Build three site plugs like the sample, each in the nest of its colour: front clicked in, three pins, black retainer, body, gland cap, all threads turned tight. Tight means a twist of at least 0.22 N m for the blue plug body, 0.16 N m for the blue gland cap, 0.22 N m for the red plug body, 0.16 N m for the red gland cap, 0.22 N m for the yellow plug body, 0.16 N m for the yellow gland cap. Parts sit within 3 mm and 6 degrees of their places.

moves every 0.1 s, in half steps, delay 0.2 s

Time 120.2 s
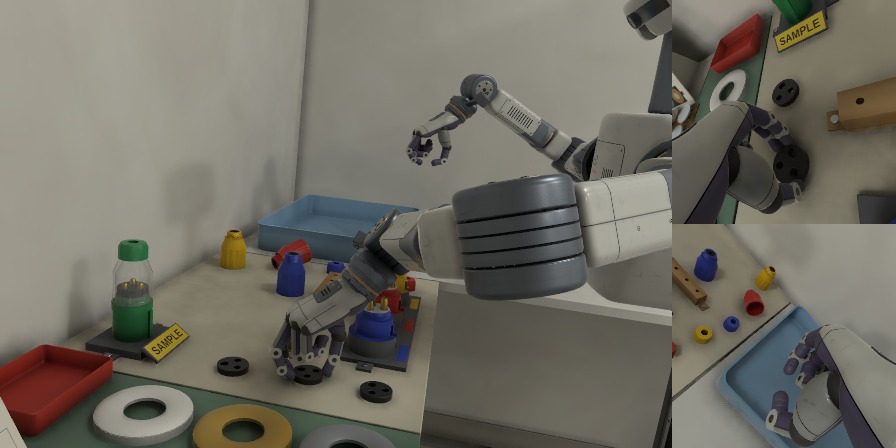C513 R559538589500600500400500494010t517529606i518565608m507544574r490540566l479540559e655527602 L500598436499600500597501523038t515480624i524427625m506426625r490460563l479461557e540528363

L498482500r500500497
L500474500l500500498
L500474500r500499497l500500498e500484498
L500480500e500482496
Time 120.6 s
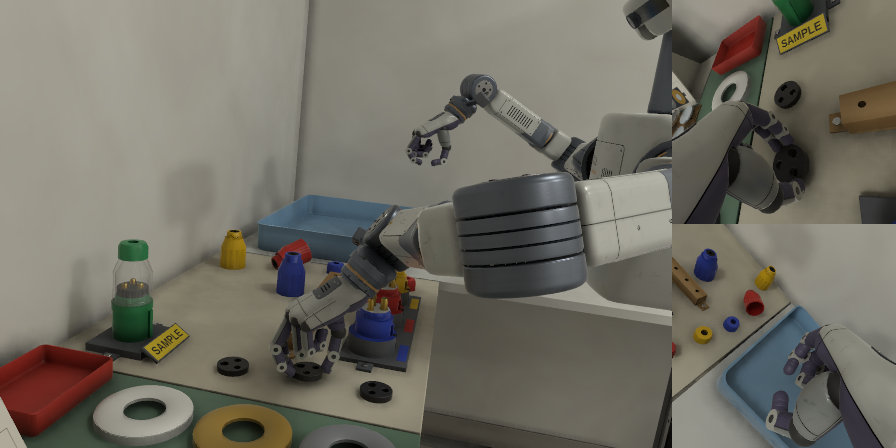C513 R559538589500600500400500494010t517529606i518565608m507544574r490540566l479540559e655527602 L499596436499600500597501523038t515480624i524427626m506426625r490460560l479460554e540527363

Le500492498
Lr500499498l500499499
hold
hold
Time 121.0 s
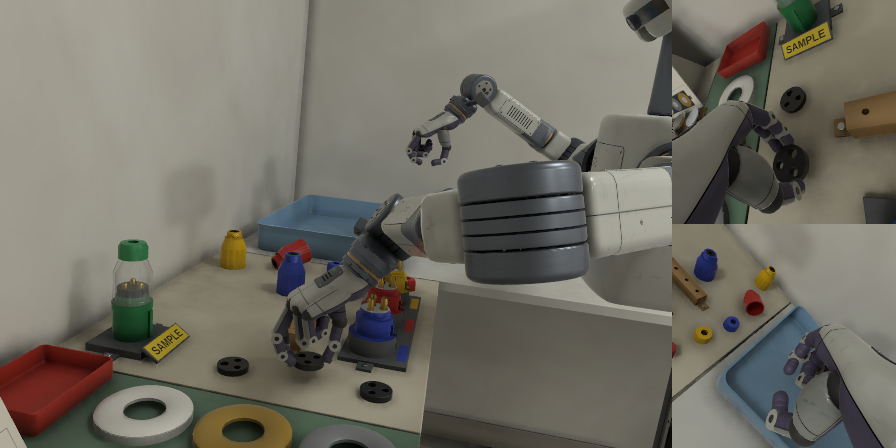C513 R559538589500600500400500494010t517529606i518565608m507544574r490540566l479540559e655528602 L499593436499600500597501523038t515480624i524427626m506426625r490459558l479460553e540525362

L502476500500502500500r499499499l500499499
L504450502500508500500
L508426508500526500500
L514416514500546500500e526458466
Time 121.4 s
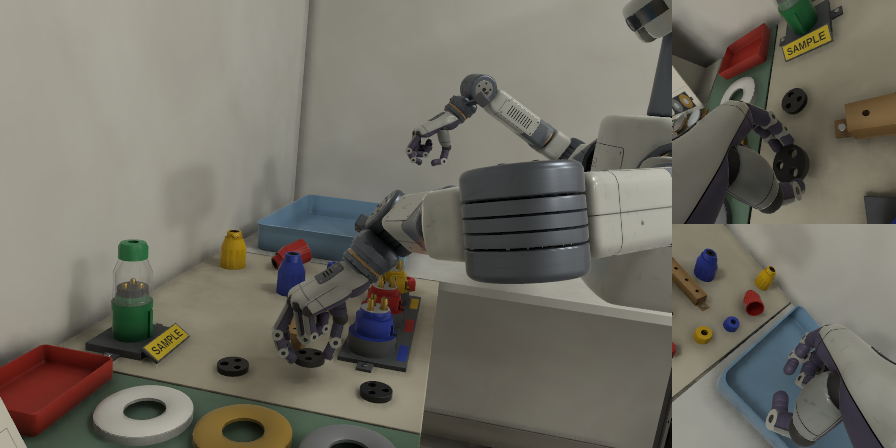C513 R559538589500600500400500494010t517529606i518565608m507544574r490540566l479540559e655528602 L499591436499600500597501523038t515480624i524427626m506426625r490458557l478459552e540524362

L520426520500564500500e532460462
L524442524500576500500
L524462526500580500500
L524476524500580500500
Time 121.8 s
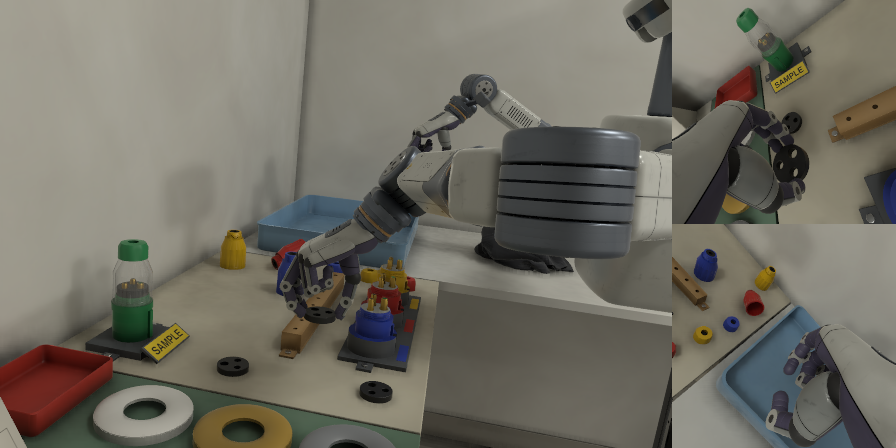C513 R559538589500600500400500494010t517529606i518565608m507544574r490540566l479540559e655528602 L503574439499600500599501487038t515480624i524427626m506426625r490458556l478458551e545517356

L524486526500582500500
L524490526500582500500
L524494526500582500500
L524498524500582500500e498496502
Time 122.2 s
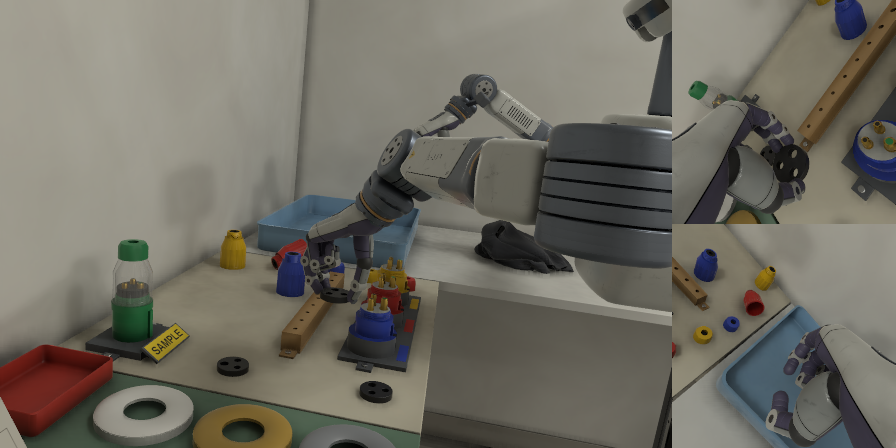C513 R559538589500600500400500494010t517529606i518565608m507544574r490540566l479540559e655528602 L508570445499600500576501436038t515480624i524427626m506426625r490458556l478458551e551515350

L524500524502582498500
L524500526502582500500
L524502526500582500500
L526502526500584500500
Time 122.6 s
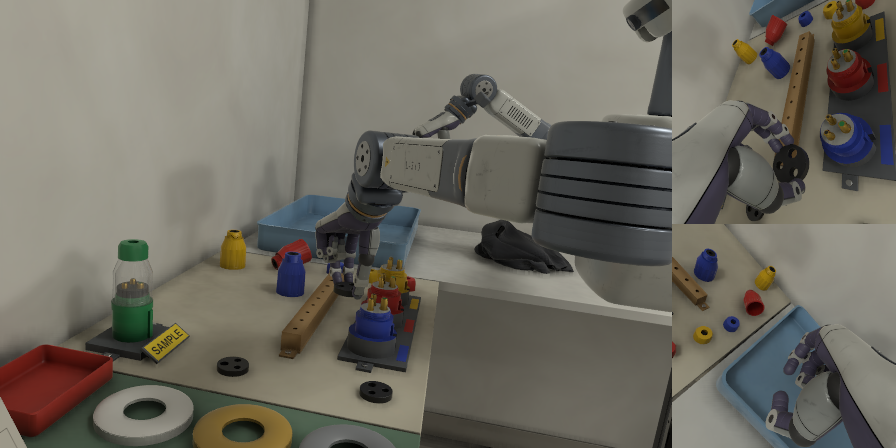C513 R559538589500600500400500494010t517529606i518565608m507544574r490540566l479540559e655528602 L513569450499600501530501405038t515480624i524427626m506426625r490458556l478458551e551515350

L526502526500584500500
L526502526500582500500e458514556
L526504526500582500500e455512564
L524504526500580498500e457510570
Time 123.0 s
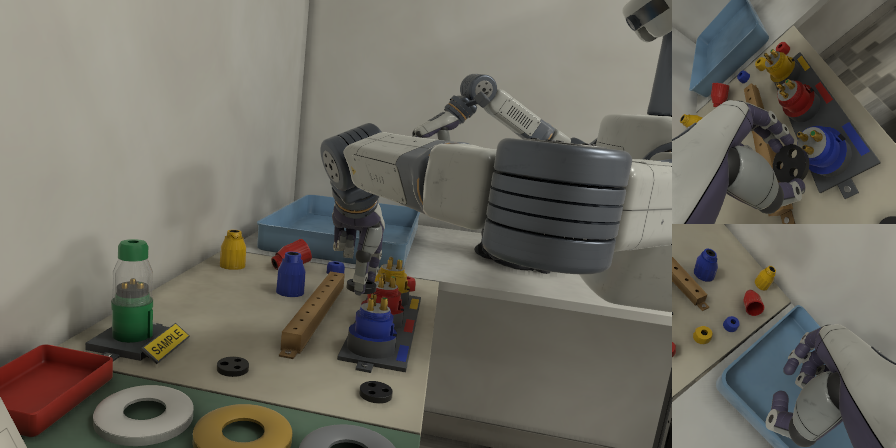C513 R559538589500600500400500494010t517529606i518565608m507544574r490540566l479540559e655528602 L518569455499600501473501404038t515480624i524427626m506426625r490458556l478458551e544519357

L522506524500574498500e461510566
L518508520500562500500e469508558
L512514512500540500500
L506516504500518500500
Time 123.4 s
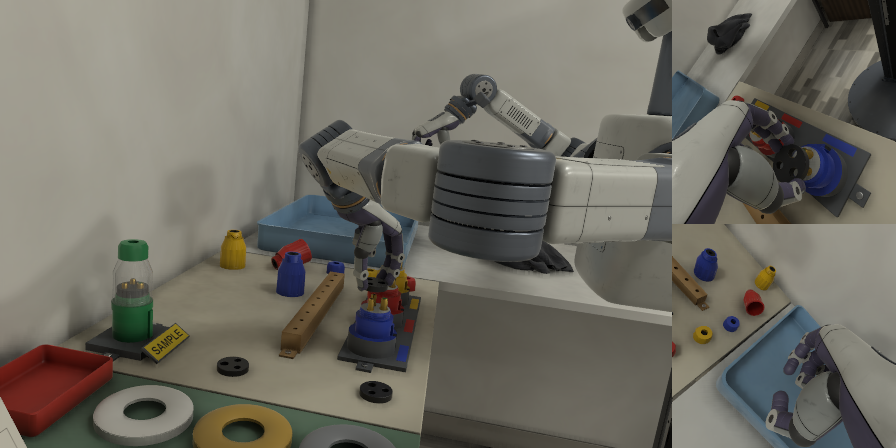C513 R559538589500600500400500494010t517529606i518565608m507544574r490540566l479540559e655528602 L523570460501600501427502431038t515480624i524427626m506426625r490458556l478458551e535521370

hold
L500504500
hold
hold
